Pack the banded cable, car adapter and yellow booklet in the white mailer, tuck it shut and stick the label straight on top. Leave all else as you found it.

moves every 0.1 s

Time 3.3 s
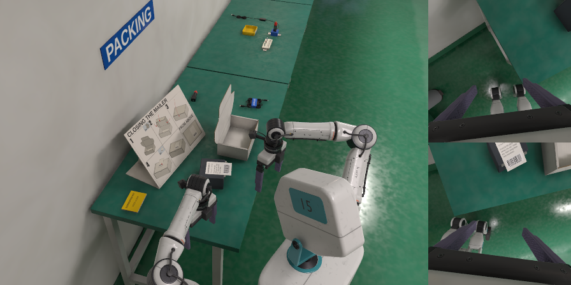C543 R553798508500600500562500578128e628735502 L487806448500600500562500579128e468750377

hold
R500498500 L500498500
R500494500e500494500 L500494500e500494500
R500488500e500487500 L500488500e500487500
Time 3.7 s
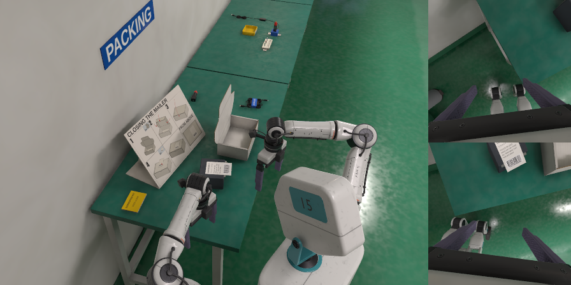C543 R553796508500600500562500578128e628734502 L487804448500600500562500579128e468749377

R500483500e500482500 L500483500e500482500
R500478500e500480500 L500478500e500480500
R500475500e500478499 L500475500e501478500
R500476500e500478499 L500476500e501478500
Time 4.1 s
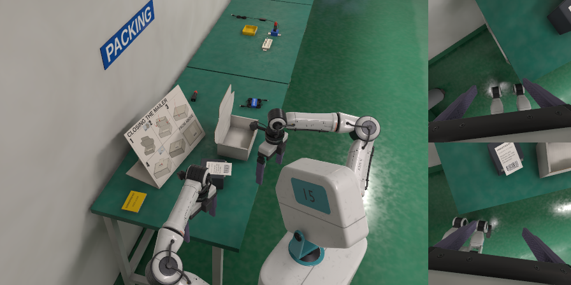C543 R553787508500600500562500578128e628725501 L487795448500600500562500579128e468740377

R500479500e500479500 L500479500e500479500
R500480500e500480500 L500480500e500480500
R500480500e500480500 L500480500e500480500
R500480500e500480500 L500479500e500480500
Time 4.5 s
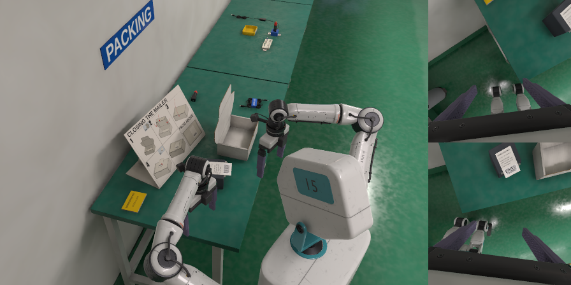C543 R553776508500600500562500578128e628716501 L487784448500600500562500579128e469731377

R500481500e500480500 L500481500e500480500
R500481500e500481500 L500482500e500481500
R500481500e500481500 L500481500e500481500
R500481500e500481500 L500480500e500481500
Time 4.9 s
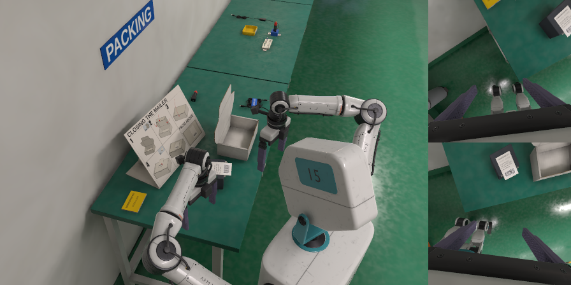C543 R553769508500600500562500578128e628707501 L487777448500600500562500579128e469722377

R500482500e500481500 L500481500e500481500
R500481500e500481500 L500482500e500481500
R500481500e500481500 L500481500e500481500
R500481500e500481500 L500481500e500481500
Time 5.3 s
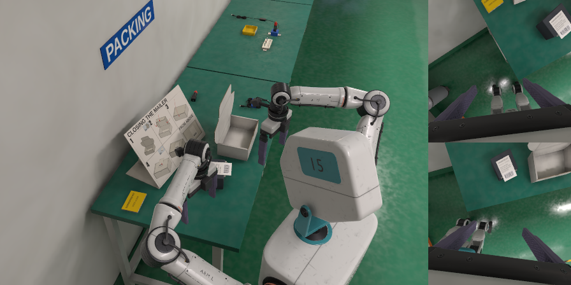C543 R553759508500600500562500578128e628698501 L487767448500600500562500579128e469714377

R500483500e500482501 L500483500e499482500
R500488500e501482502 L500488500e498483500
R500494500 L500493500
R500498500 L500498500
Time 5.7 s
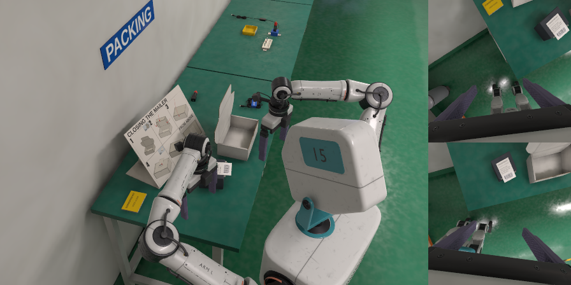C543 R553755507500600500562500578128e628691502 L487762448500600500562500579128e468707377

hold
hold
hold
hold
B500500498
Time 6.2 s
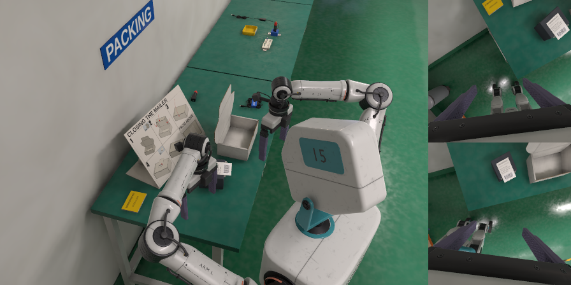C543 R553755508500600500562500578128e628691502 L487762448500600500562500579128e468707377

B500500492
B500500483
B500500473
R501500500 L501500501 B500500464
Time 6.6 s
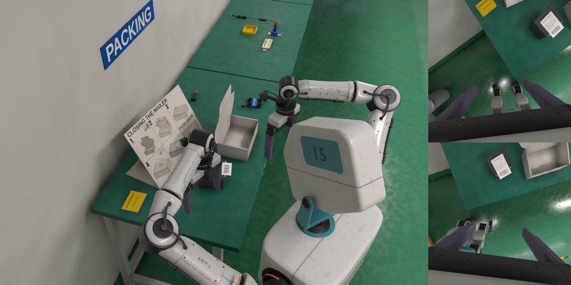C543 R561755509500600500567500574128e633691499 L491762454500600500567500574128e468707382

B500500456
R501500501 B500500449
B500500443
R501500500 B500500437
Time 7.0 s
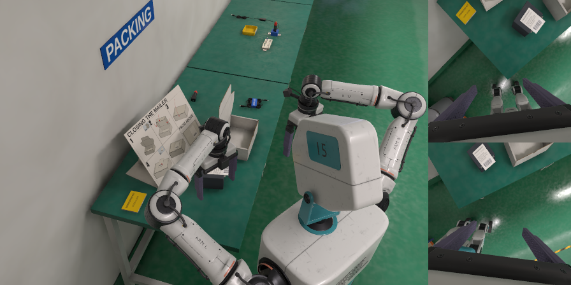C543 R581755511500600500578500562128e650692490 L503763468500600500578500562128e468707400

B500500431
B500500427
B500500424
L501500501 B500500422
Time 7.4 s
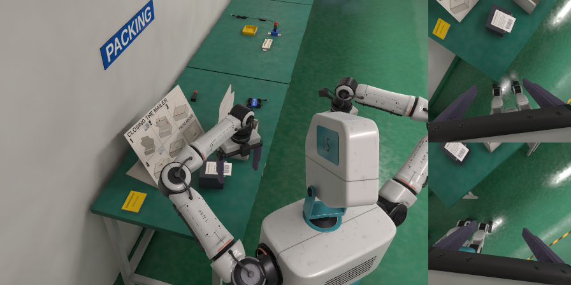C543 R609755507500600500590500543128e671692472 L524763484500600500590500543128e473707425

B500500421
L500500500 B500500421
B500500422
B500500424
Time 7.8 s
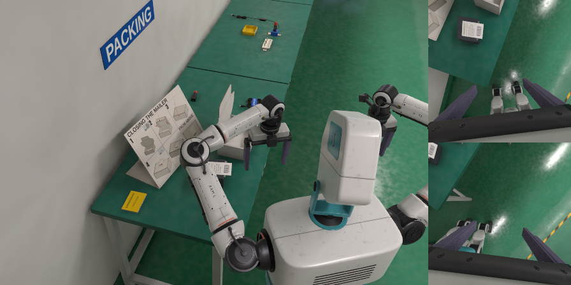C543 R637755497500600500598500519128e688692447 L548763495500600500598500520128e485707450

B500500427
B500500431
B500500436
B500500442
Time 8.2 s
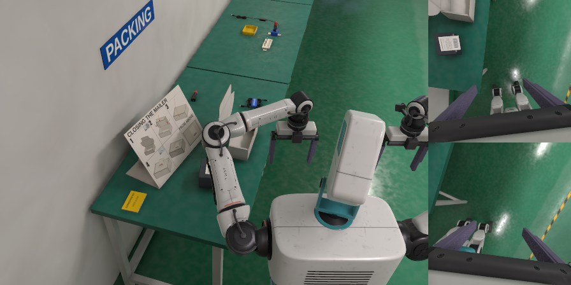C543 R658755483500600500600500498128e698692422 L571763499500600500600500499128e501707469

B500500449
B500500457
L499500500 B500500465
B500500473
